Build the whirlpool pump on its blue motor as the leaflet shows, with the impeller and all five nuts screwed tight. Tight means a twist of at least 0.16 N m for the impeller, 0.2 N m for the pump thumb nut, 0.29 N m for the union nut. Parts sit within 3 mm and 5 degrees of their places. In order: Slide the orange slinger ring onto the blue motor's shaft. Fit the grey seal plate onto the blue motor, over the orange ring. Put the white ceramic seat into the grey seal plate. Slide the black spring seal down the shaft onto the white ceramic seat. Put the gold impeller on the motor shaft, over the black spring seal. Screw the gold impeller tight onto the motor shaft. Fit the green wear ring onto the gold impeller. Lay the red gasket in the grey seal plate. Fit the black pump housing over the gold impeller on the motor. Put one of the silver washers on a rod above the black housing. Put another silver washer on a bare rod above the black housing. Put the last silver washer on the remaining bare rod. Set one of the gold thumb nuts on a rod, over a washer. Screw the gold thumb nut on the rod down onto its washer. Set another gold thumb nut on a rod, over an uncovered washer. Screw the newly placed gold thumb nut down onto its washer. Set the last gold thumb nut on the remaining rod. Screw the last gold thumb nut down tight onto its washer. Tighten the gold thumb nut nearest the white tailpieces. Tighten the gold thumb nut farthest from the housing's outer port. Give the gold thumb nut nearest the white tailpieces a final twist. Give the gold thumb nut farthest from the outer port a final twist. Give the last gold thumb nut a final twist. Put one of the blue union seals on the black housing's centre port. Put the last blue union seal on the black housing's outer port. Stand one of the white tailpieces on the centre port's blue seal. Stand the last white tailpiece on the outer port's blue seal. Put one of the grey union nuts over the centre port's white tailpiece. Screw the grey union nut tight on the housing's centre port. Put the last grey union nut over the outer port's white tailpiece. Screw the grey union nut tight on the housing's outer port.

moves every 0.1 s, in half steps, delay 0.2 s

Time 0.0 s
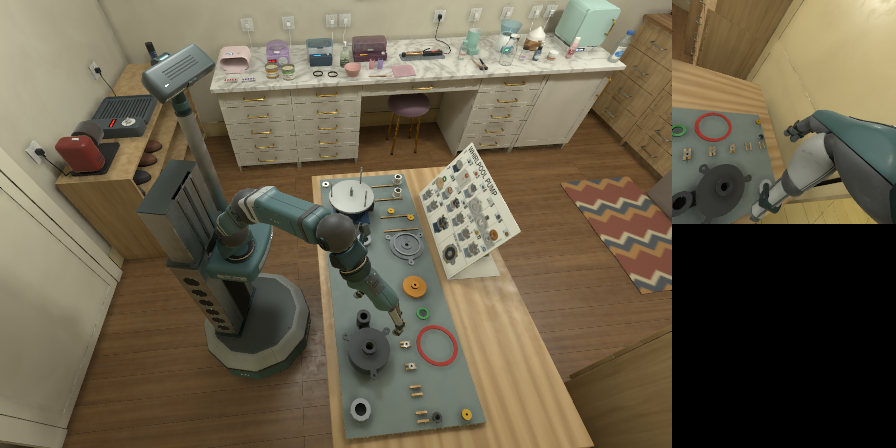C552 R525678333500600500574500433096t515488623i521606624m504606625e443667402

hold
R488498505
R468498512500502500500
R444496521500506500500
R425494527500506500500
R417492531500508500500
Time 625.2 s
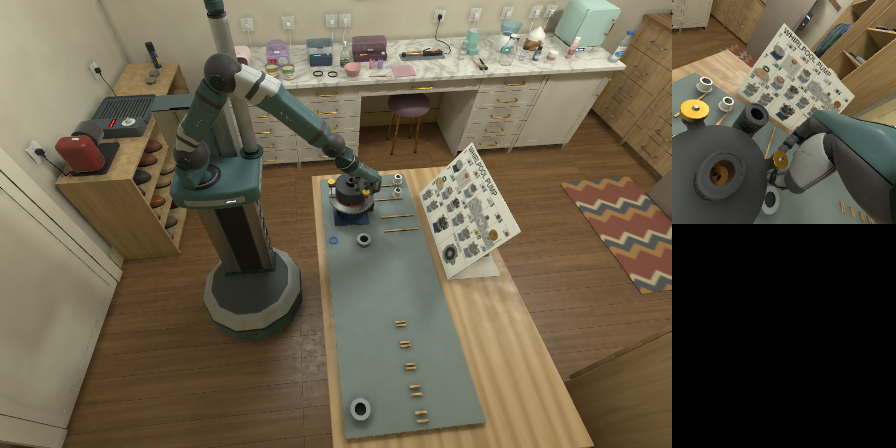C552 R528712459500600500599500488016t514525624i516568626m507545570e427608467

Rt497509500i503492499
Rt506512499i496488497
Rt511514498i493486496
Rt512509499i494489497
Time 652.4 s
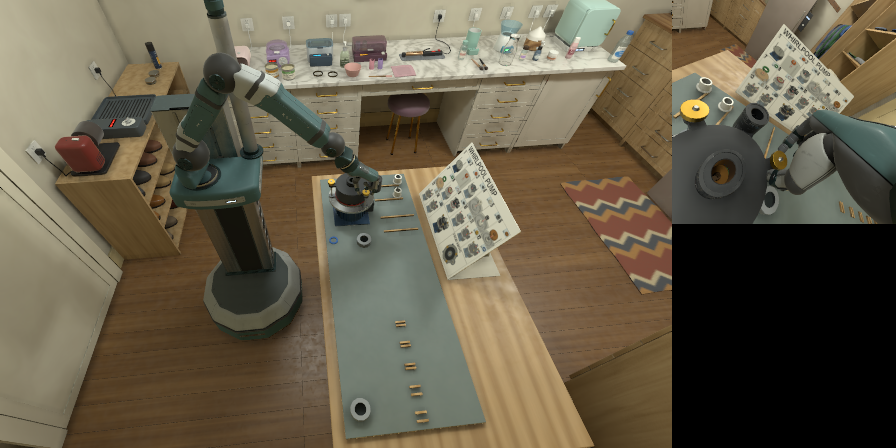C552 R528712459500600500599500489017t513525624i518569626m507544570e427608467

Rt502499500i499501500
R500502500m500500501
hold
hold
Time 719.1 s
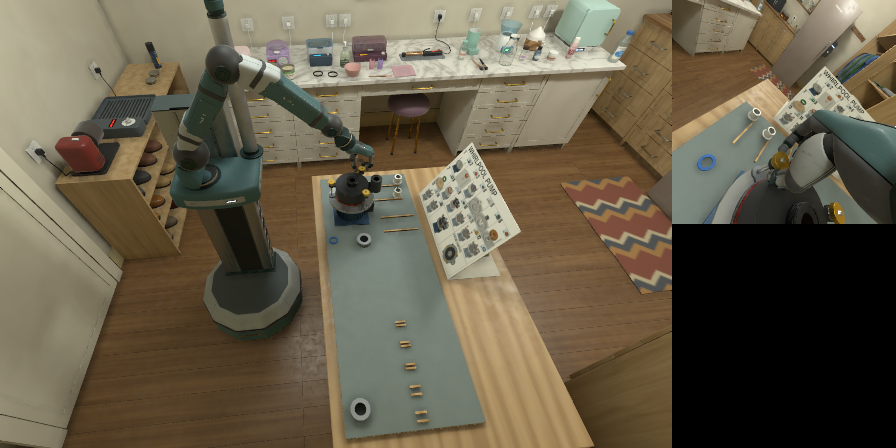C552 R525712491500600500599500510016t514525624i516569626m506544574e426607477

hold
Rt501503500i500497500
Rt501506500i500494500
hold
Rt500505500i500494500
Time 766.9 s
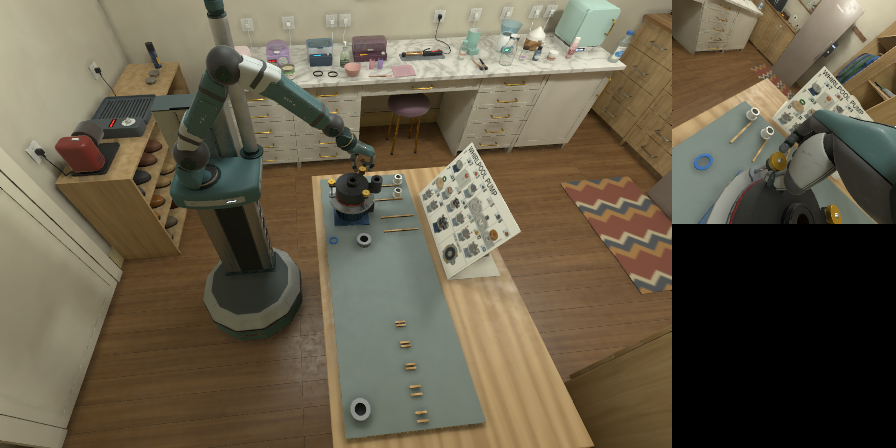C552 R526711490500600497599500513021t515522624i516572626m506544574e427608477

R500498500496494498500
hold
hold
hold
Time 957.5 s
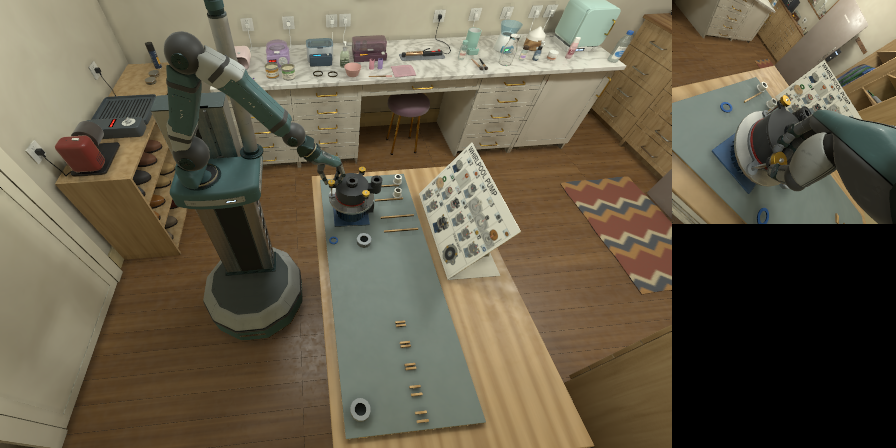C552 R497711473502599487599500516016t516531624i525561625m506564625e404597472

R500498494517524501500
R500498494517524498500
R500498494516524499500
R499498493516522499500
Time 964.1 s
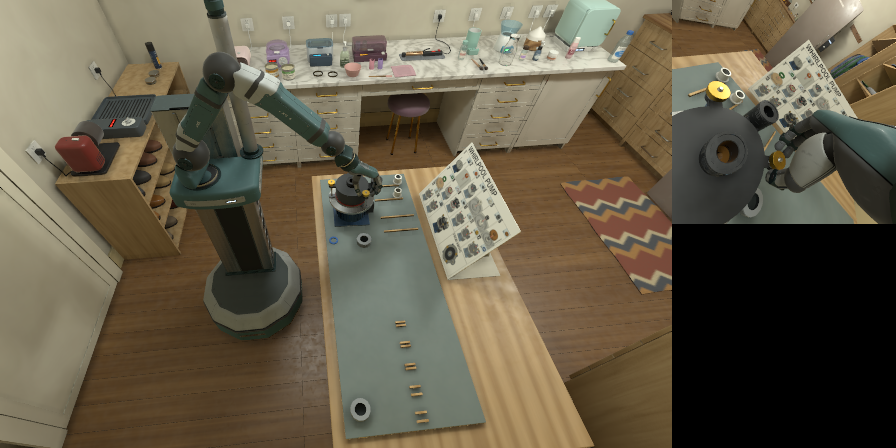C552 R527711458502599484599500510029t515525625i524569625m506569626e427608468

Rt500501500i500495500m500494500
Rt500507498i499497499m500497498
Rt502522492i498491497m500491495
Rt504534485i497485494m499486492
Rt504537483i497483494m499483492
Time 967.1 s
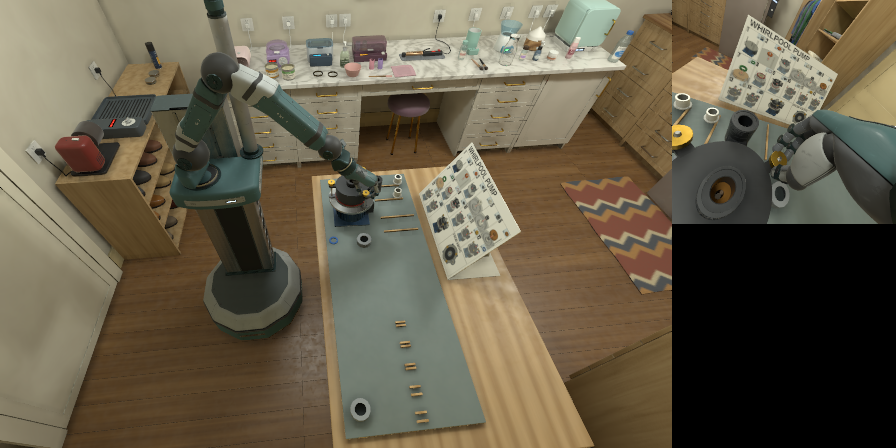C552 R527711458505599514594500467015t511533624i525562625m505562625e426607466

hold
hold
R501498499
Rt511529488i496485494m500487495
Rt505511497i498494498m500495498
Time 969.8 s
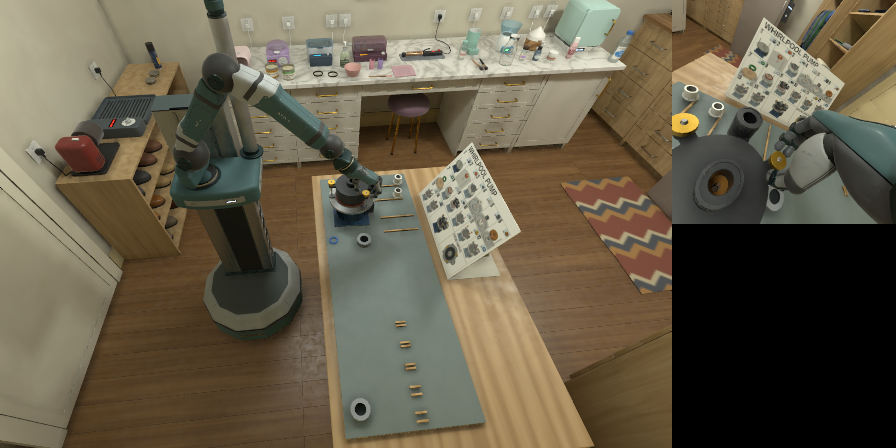C552 R528711458502600506598499479030t515525624i524569625m506570625e426608466

R500500506480470502500
R500500506482474500500
R498500504486478499500
R500500503489484499500
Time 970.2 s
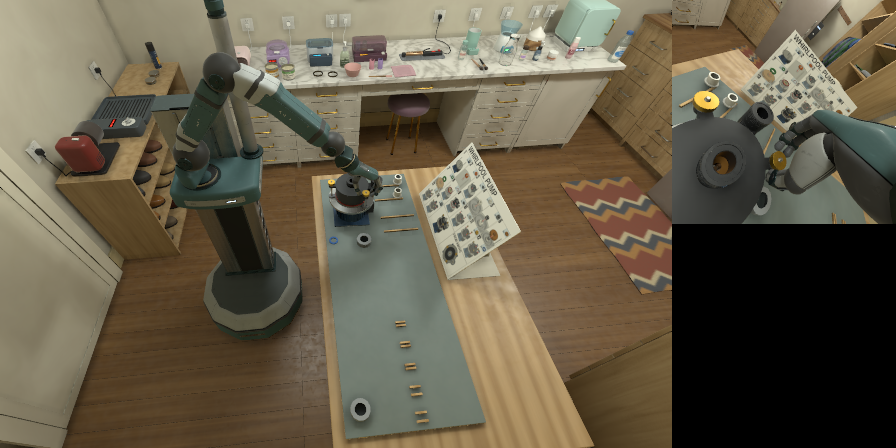C552 R527711458500600491600500501030t515525624i524569625m506570625e427608467

R499500501494492500500
hold
hold
hold
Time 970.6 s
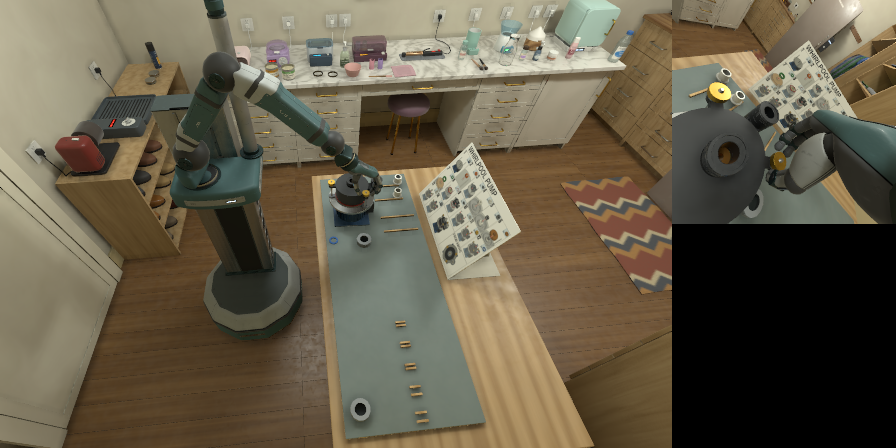C552 R527711459502599484599500510030t515525624i524569625m506570625e426608468

Rt500504500i499495500m500496500
hold
Rt500504500i500495500
Rt500504500i500495500m500496500
Ri500501500m500496500
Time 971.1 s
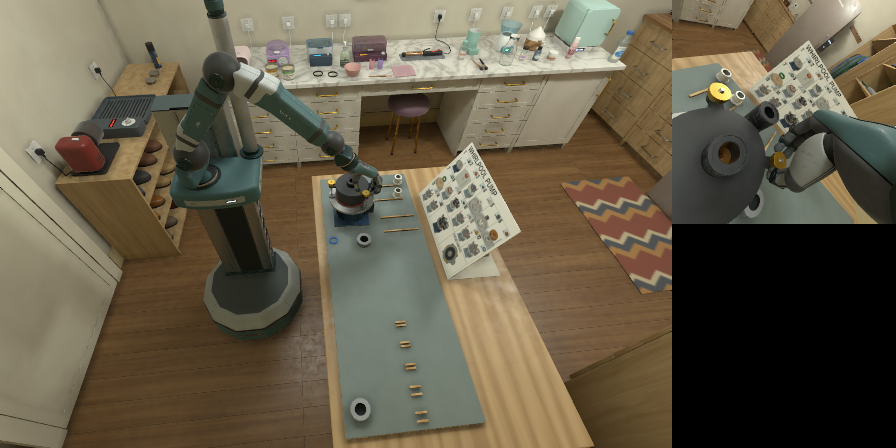C552 R527711459502599484599500510023t515528624i524565625m506567625e426608468

Rt501505499i499497499m500498499
Rt502518494i498490497m500492497
R500500500t503525491i498486496m500489495
hold
Rt502524491i498486495m500488495
Rt502525491
Rt502525490i498486495
Rt503526490m499487495
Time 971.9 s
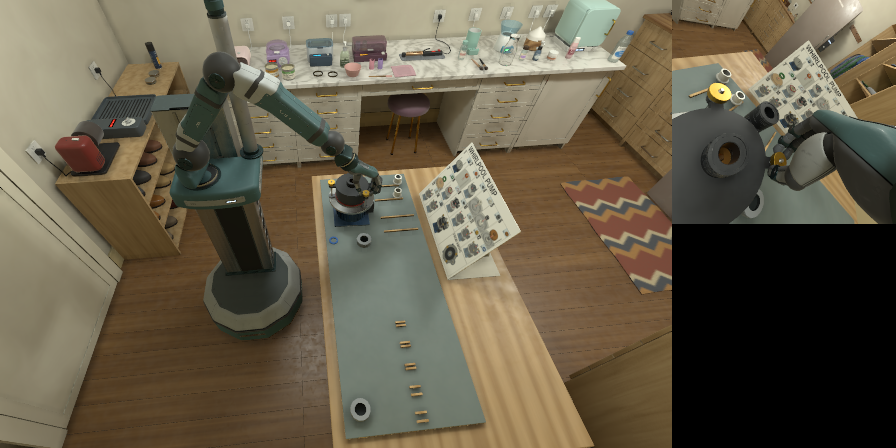C552 R527711459502599484599500510017t515531624i524562625m507564625e427608468

Rt503527489
R499498499500502500500t503528489i497486495m499486494
R499498499503506500500t503528488
R500500497508510500500t503529488m499485494
R500498497511516501500m499485493
R502498496514520501500t504531486i497485494m499484493
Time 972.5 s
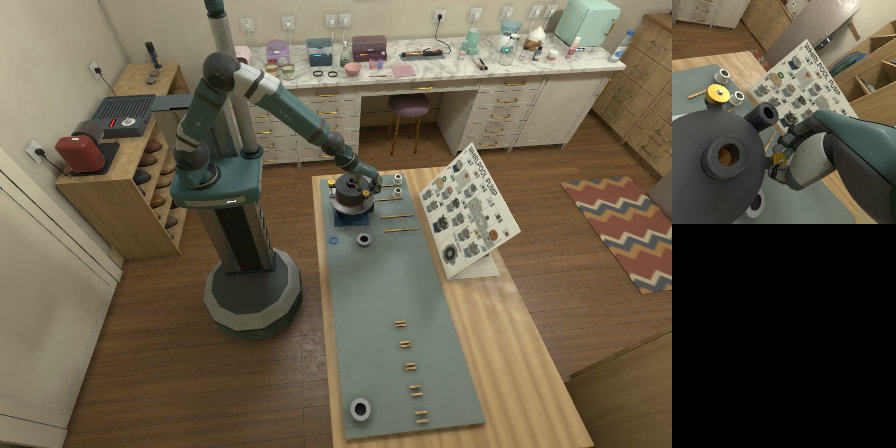C552 R527711459501599486600500507017t515531624i525561625m506565625e426608468

R500500494516522499500t505533485i496483494m500483492
R500498494517524498500
R500498494516524497500
R499500496514520498500t508534484i497483493
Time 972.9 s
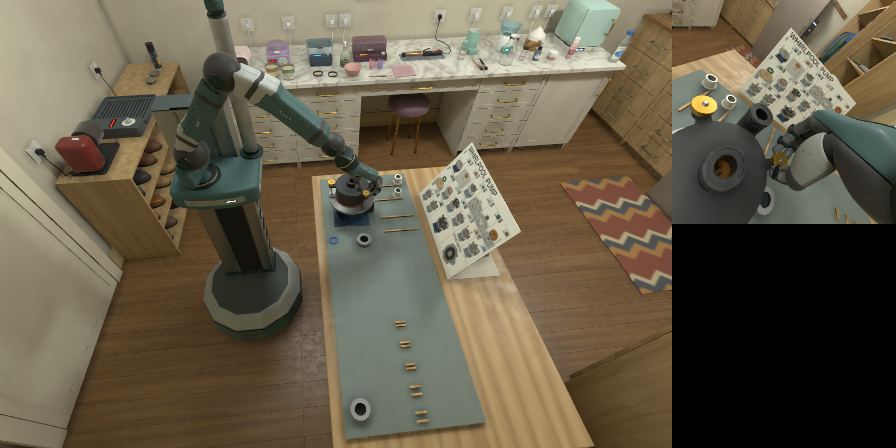C552 R527711459500600497600500492016t513532624i525561625m507564625e427608467

R499500496514518498500
R498500494511518498500
R499500496510514496500
R499498496509512498500
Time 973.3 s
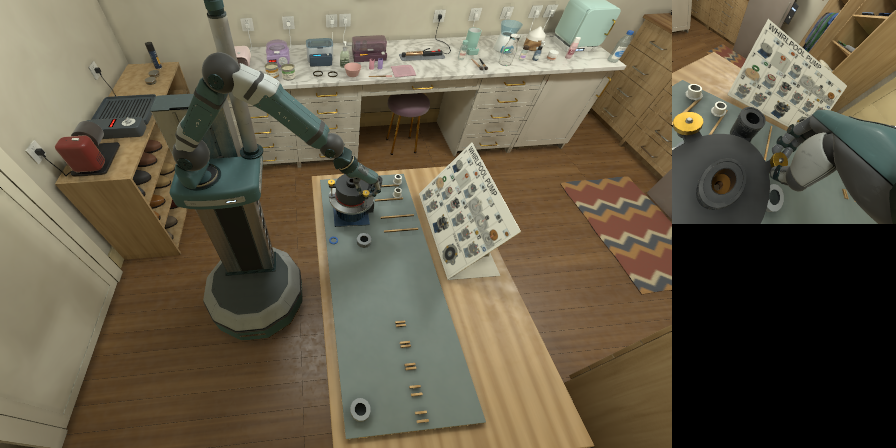C552 R527711459502600508597500477016t511532623i525560625m508565625e426608467

R499498496507510499500t511533484m498482492
R499500496504506499500
R500500497503504497500
R500500497503504500500t513533484i495484493
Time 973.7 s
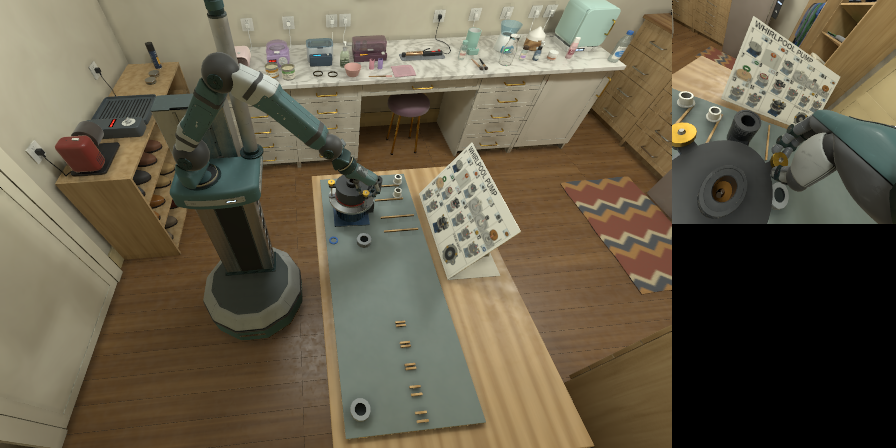C552 R527711459504599513595500469015t511532623i526560625m508565625e426607466

R500498497503504500500
hold
hold
hold
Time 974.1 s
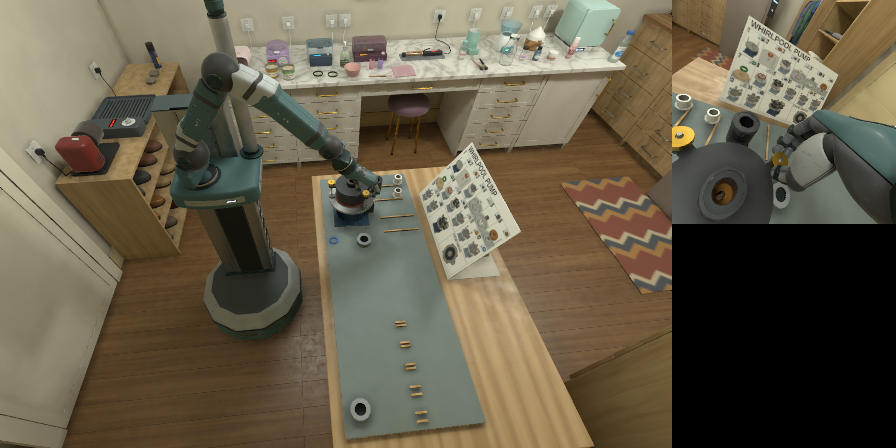C552 R527711459505599515594500467016t512532623i525561625m508565625e426607466

Rt513534484i496483493
hold
hold
R499500499
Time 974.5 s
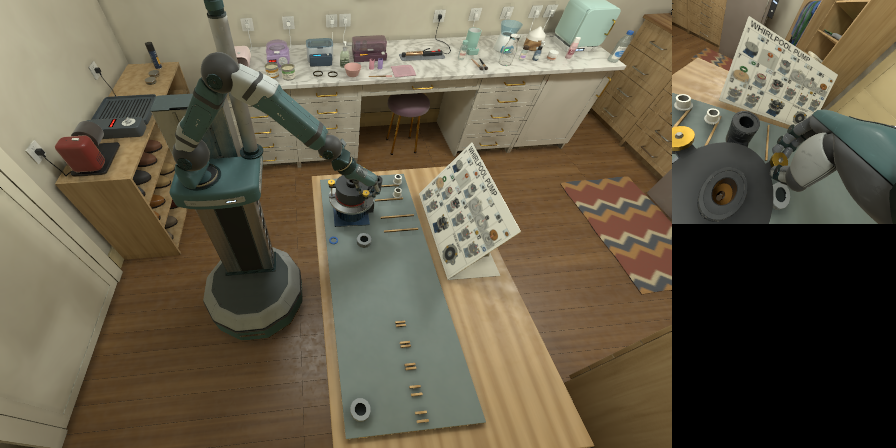C552 R527711459505599515594500467016t512532623i525561625m508565625e426607466

Rt511528489i497486495m498485494
Rt504511497i499494498m499494498
Rt500499500i500501500m500501500
Rt500497500i500503500m501503500
Rt500496500i500505500m501505500
Rt502494500i499507500m500506500
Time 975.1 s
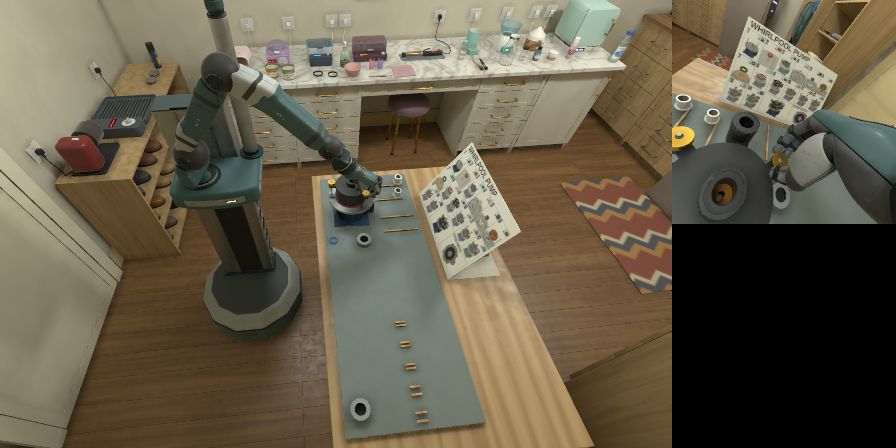C552 R527711459506599515594500467018t512530624i525562625m507565625e426607466

Rt502495500m499504500
Rt502498501i499503500m499499501
hold
Ri500499500m499498500
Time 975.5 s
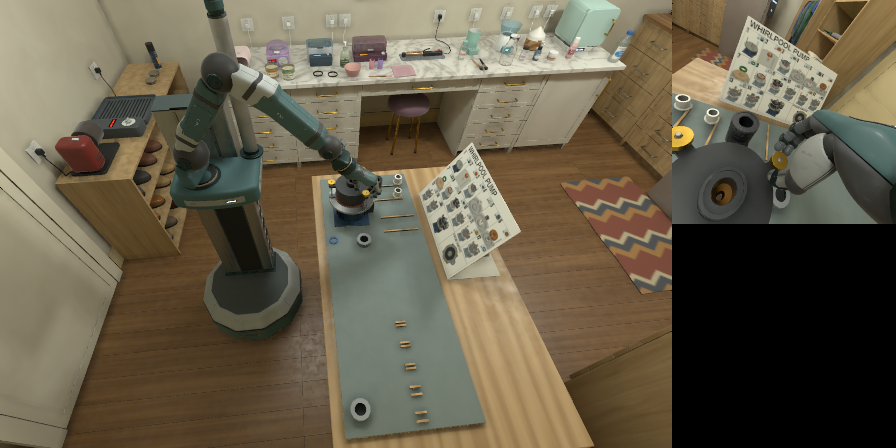C552 R527711458506599515594500467031t513525624i524569626m508571625e426607466

hold
Rt501500500
hold
hold
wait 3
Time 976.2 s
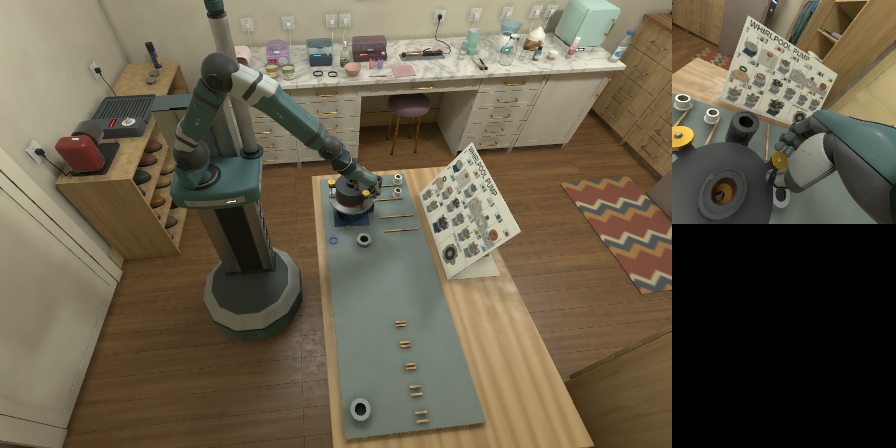C552 R527711458506599515594500467030t515525625i524569626m506569625e426607466

hold
R499480499
R499464499
R500472500
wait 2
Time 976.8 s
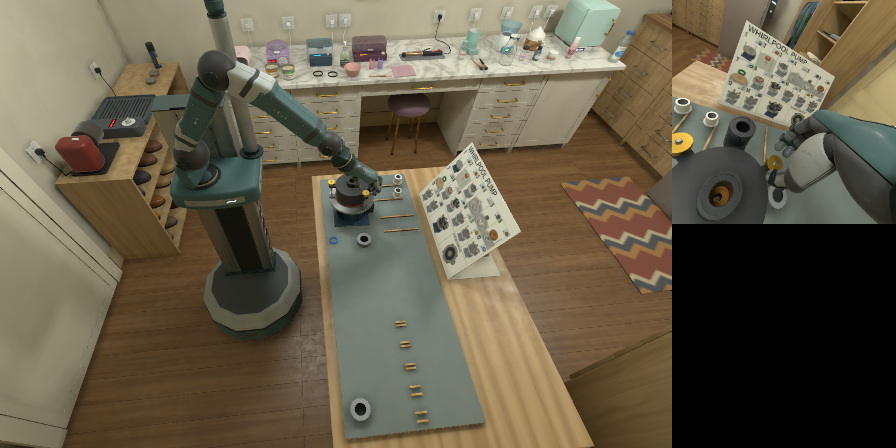C552 R527707458506599515594500466030t515525625i524569626m506569625e424606467

R500500500
hold
Rt500496500i500506501m500496498
Rt499485502i497518502m499484487
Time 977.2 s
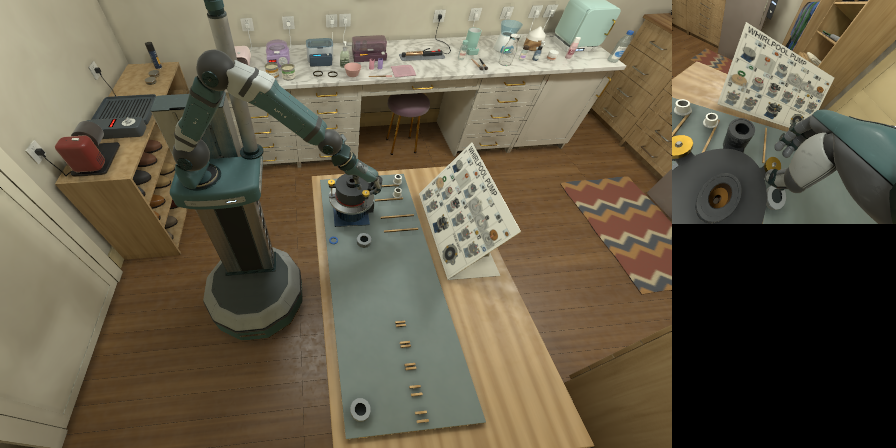C552 R527706458506599515594500466030t515525625i524569626m506569625e423606467

Rt500473501i497529501m499474467
Rt500469498i493529497m500481461
Rt501477497i494519496m501492469
Rt500488497i495508497m501499481
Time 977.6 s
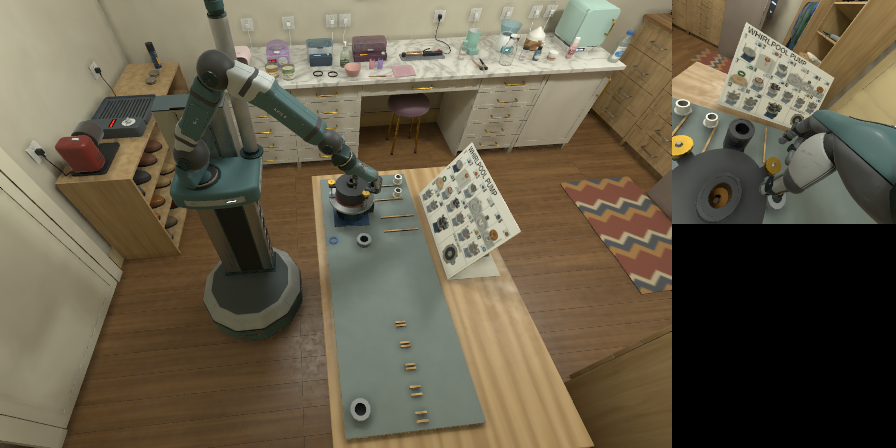C552 R527706458506599515594500466050t515505627i521593628m505547602e423606467

hold
Rt500499500m500500495
R496502498t500507501i499493501m500500498
R484512488497498500500t500512501i499487501
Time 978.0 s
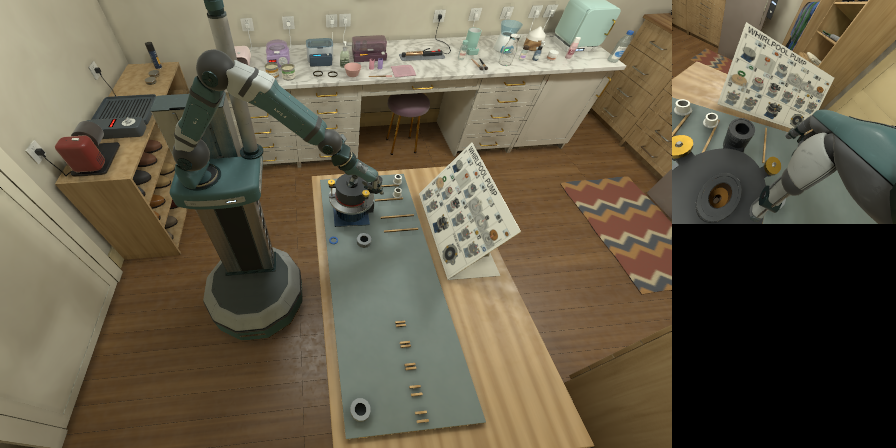C552 R527706458506599515594500466071t515488623i516604624m506544576e423606467

R472524477496498501500t500513501i500489500
R461532471494500502500t500510500i500494498
R456536469494498502500t500505499i500493489
R457538466494498502500t500502497i501488482
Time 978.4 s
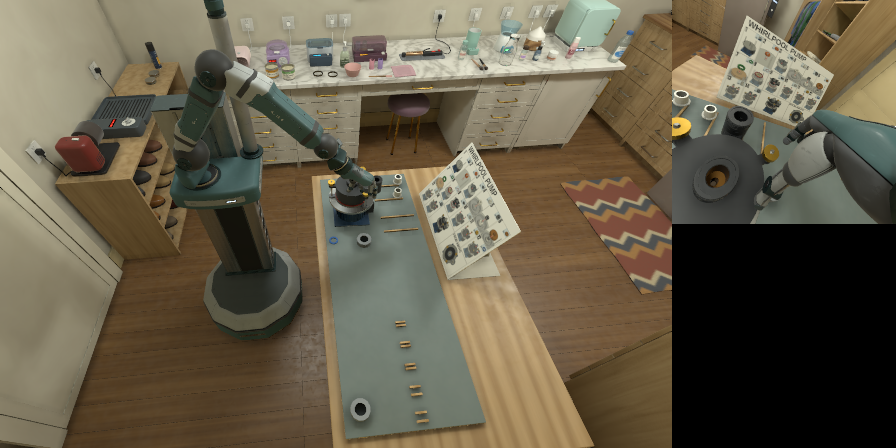C552 R523710455505599512594499467051t515501626i515590626m506544574e423605466

R457538466494500502500t500506493i501490484
R457538466494500502500t501511486i501498493
R457536466493498504500t500510484i500498498
R458540468493498504500t500507491i500500499
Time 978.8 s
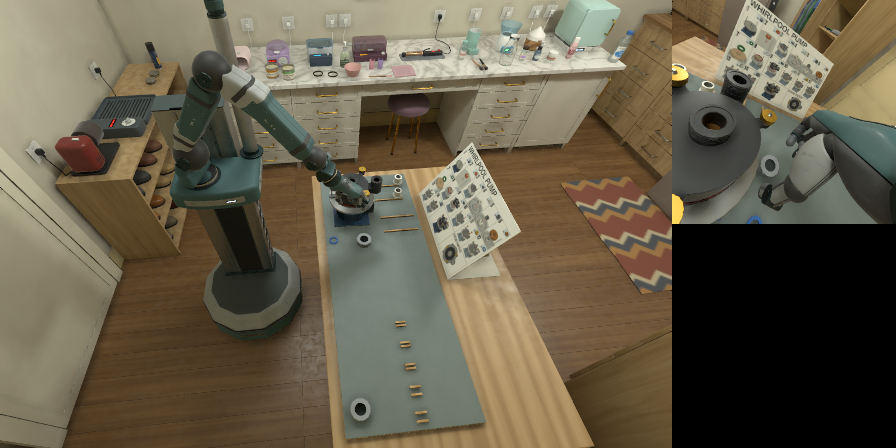C552 R514718448503600508595499468038t515508621i516577608m506544574e421605464

R461544468494500502500t500503503i501493498m500500499
R466548471496500501500t500498501i500498500m501500500
R469550474496500501500t500503497i500497499m500500499
R473554479496500501500t500511493i501492498m500500497
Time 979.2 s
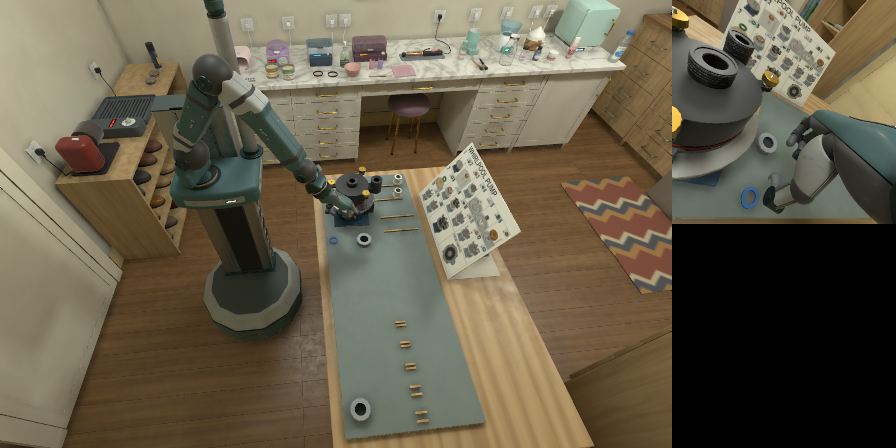C552 R505727441501600503595500468028t516516612i516574607m506544574e422606461

R478560482496500501500t500502496i500501500m499500500
R487564488i500502501m500500501
R492562494i499506502m500500502
R496552496
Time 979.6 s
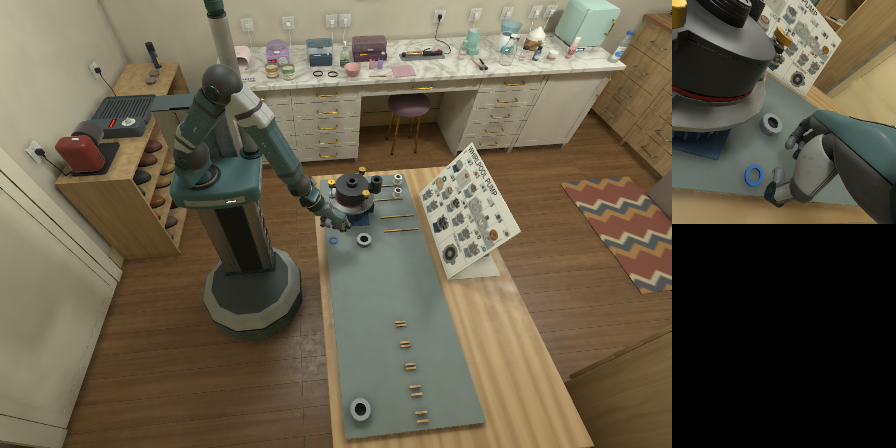C552 R500740437501600500595500468021t516522606i517571606m506544573e428610457

R497540497
R499522499
hold
R500500500
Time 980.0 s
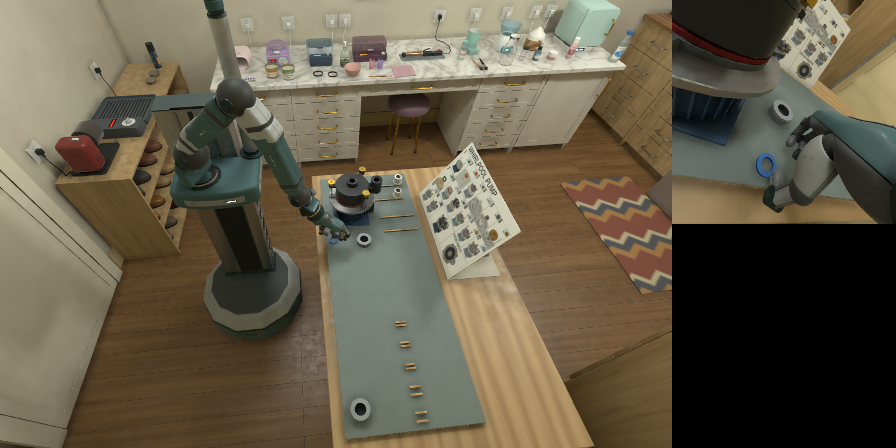C552 R499750436500600500595500468026t516518606i516575608m506544574e436617454

hold
hold
R498516504
R497530508500498500500
R498530507
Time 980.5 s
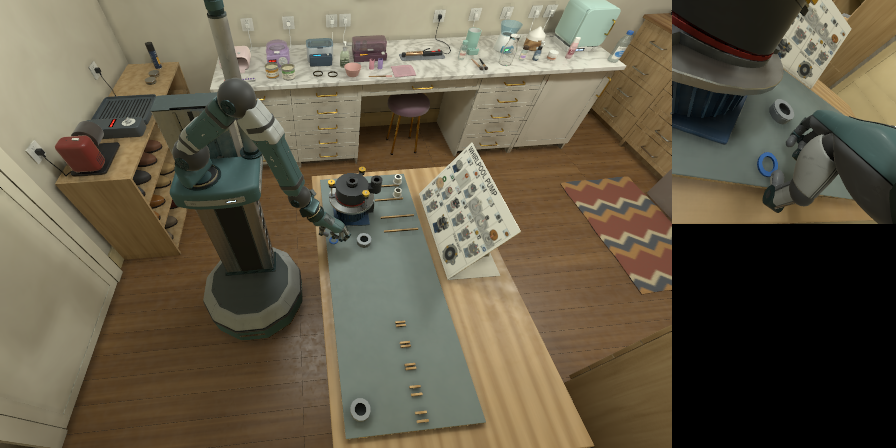C552 R499751436501600500595499468026t516518606i516575608m506544574e436618454

R501522504
R500512503
R499504501
hold
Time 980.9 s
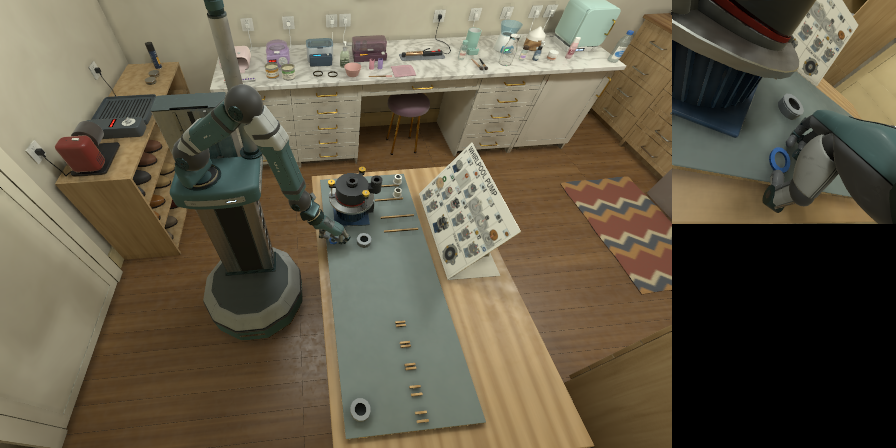C552 R499757438500600500595500469026t516518606i516575608m506544574e440622453

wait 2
R500500500
R500502500
hold
R500502500
R500502500
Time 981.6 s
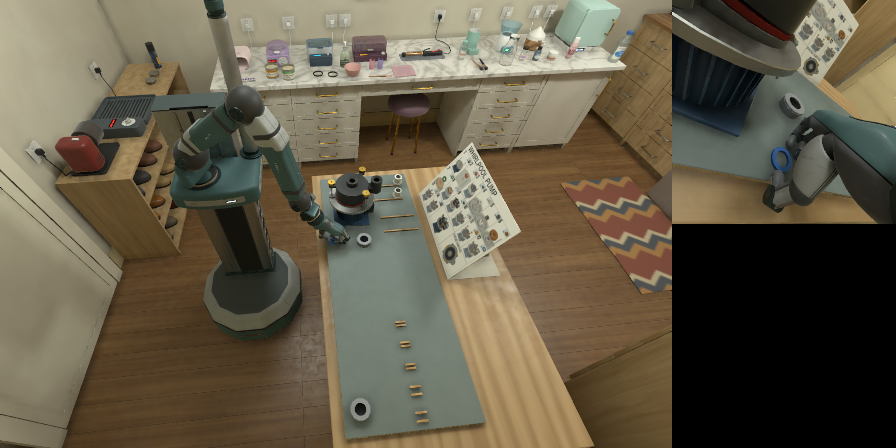C552 R499757438500600500595500469026t516518606i516575608m506544574e441622453

R500504500
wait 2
R497500500
R497498500i500501500
hold
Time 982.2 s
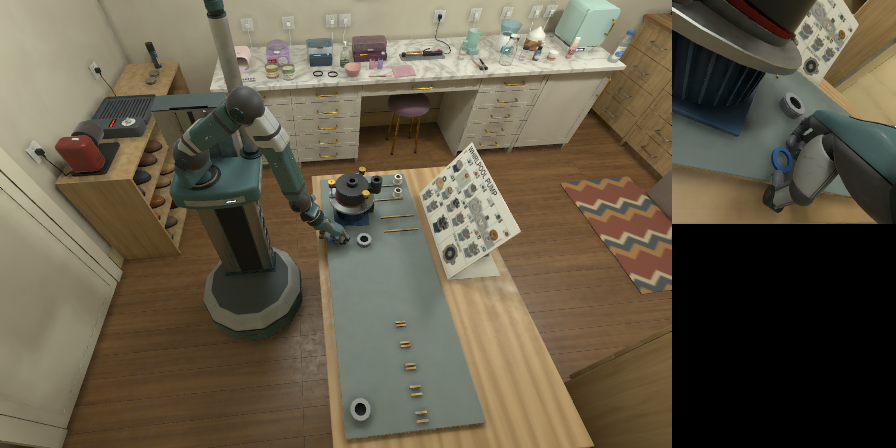C552 R499758438501600500595499469026t516518606i516575607m506544574e441623453

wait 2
R500498500
hold
R500498500
hold
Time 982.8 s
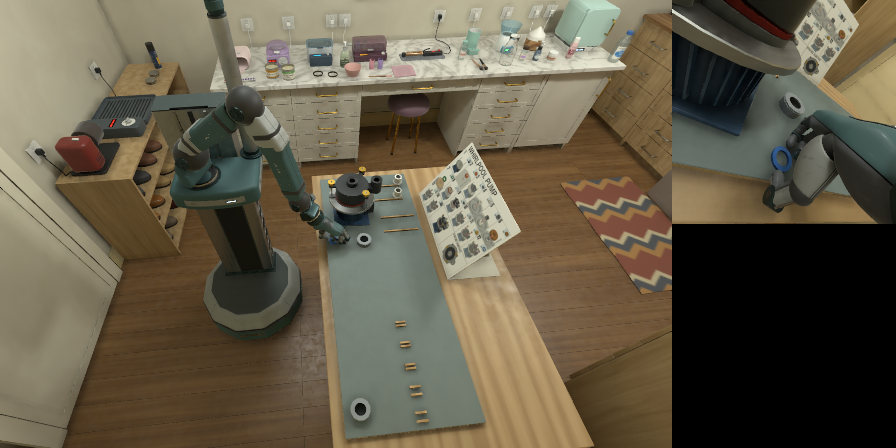C552 R499757438500600500595500469027t516518606i516576607m506544574e441622453

hold
Rt501505500i501495500
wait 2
Ri500495500
Ri500495500
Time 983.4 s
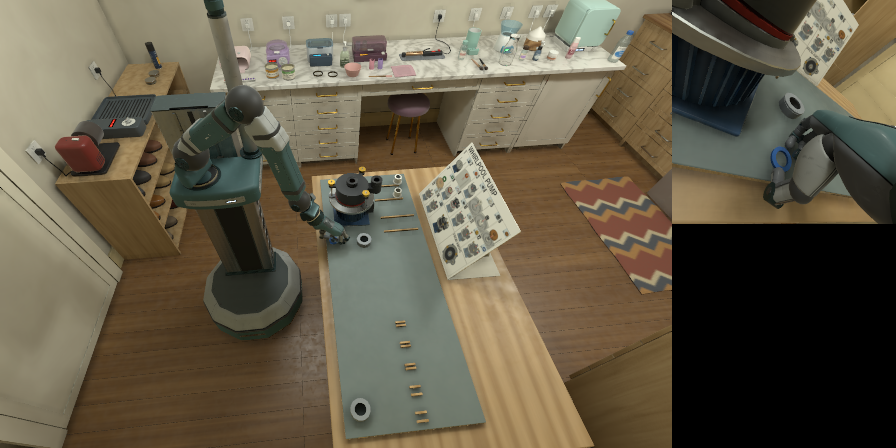C552 R499757438500600500595500469022t516521606i517572607m506544574e441622453

Ri500495500
Rt500503500i500495500
Rt500500499i500499500
Rt500503499i500498499m500500498
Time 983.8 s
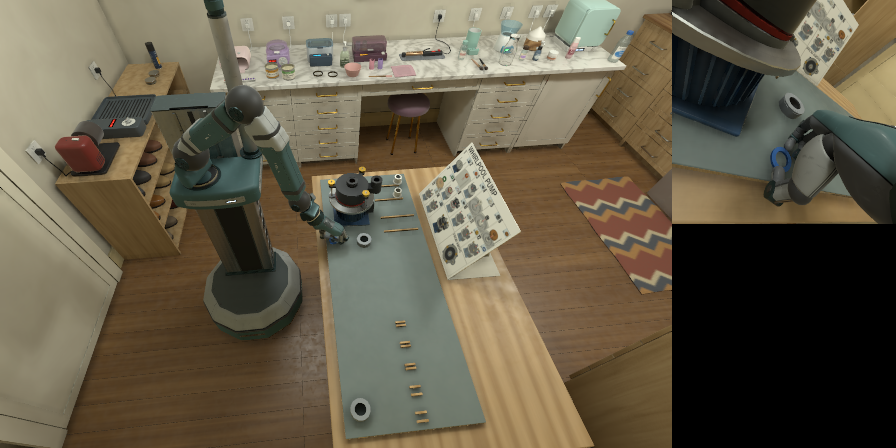C552 R499757438500600500595499469018t517523607i517567608m506544574e441622453

Ri500497498m500500497
Rt501505499i501495498m500500497
Rm500500497
Rt500504498m500500497
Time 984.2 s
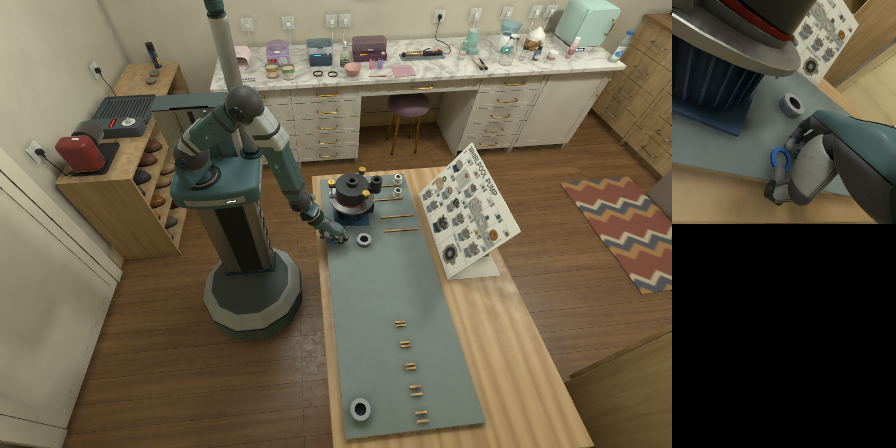C552 R499757438500600500595500469017t517524607i517567608m506544572e440622453

Rm500500497
hold
Rm500500497
R500500500
R500494500
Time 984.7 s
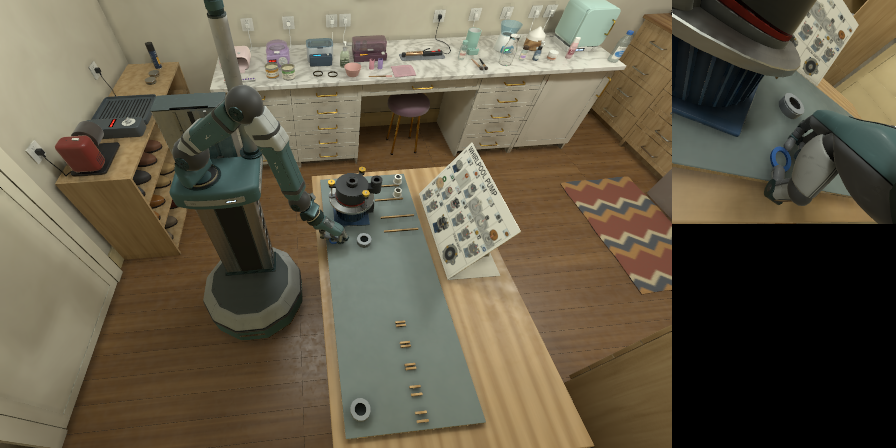C552 R499757438500600500595499469017t517524607i517567608m506544568e440622453

R500486500m500500497
R500480500
R500476500
R500460500m500501499
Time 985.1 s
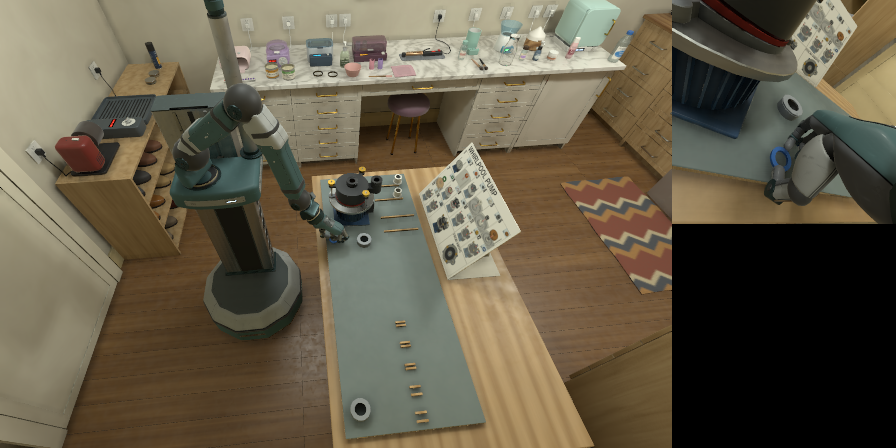C552 R499755438501600500595499469017t517524607i517568608m506544564e440621453

R500440500
R497418500
R500400500
R501394504
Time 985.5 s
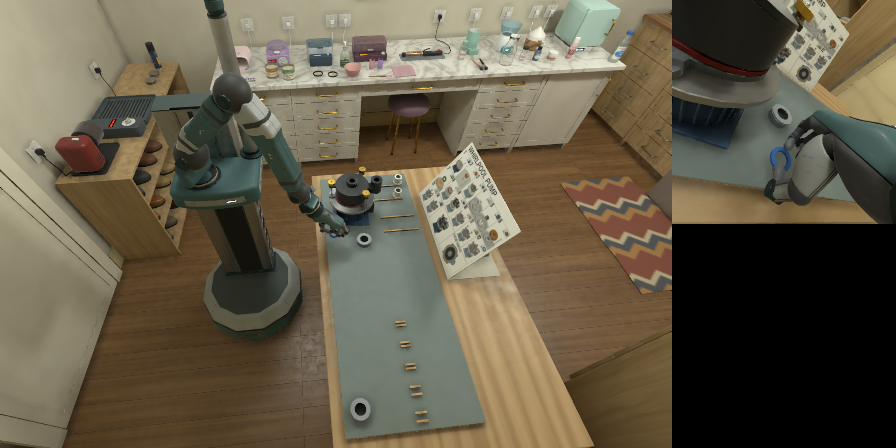C552 R499745438501600500595499469017t517524607i517568608m506545563e434615455

R505394512501496501500
R514400528501492501500
R524410545500488500500
R534428566500484500500
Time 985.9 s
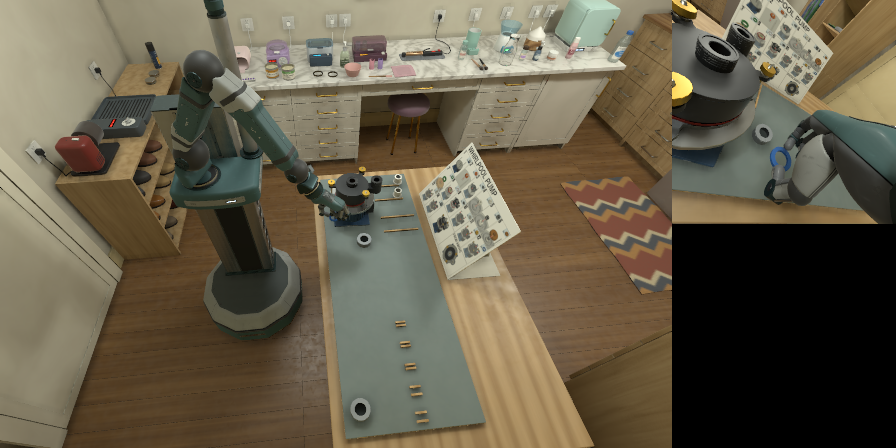C552 R500722439500600500596499471017t517524607i517568608m506545563e418603461

R541446582501480501500
R544462592501478501500
R545476596500478500500
R546488593501480499500
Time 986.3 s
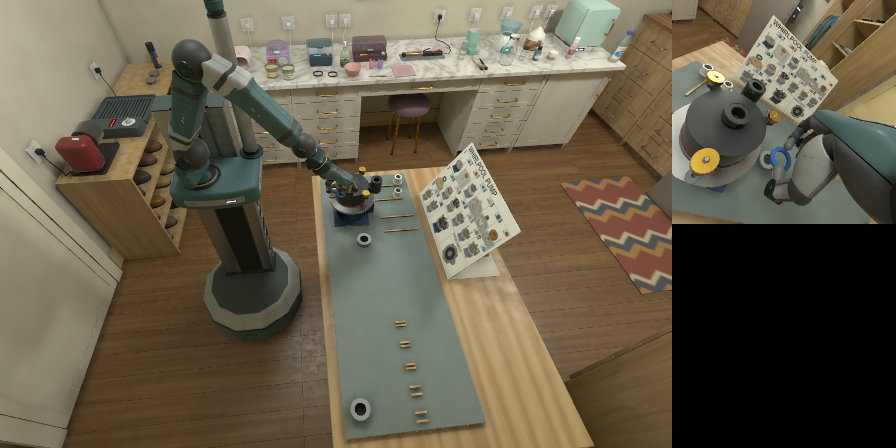C552 R507707454500600500599500483017t517524607i517568608m506545563e410599467

R539500583501484499500
R523518549
R506528519
R500520506
